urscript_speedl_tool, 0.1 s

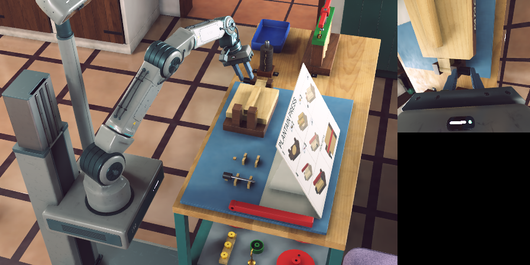R 130 1322 1824, 38 92 -12, -87 40 30, 31. Base. Camera 1398, -2 66 75, 100 4 0

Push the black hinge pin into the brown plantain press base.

speedl(in_tool([0.001, -0.026, 0.010, 0.00, 0.00, 0.00]), a=5)
rq_move(192)
set_base([0.000, 0.000, 0.00])
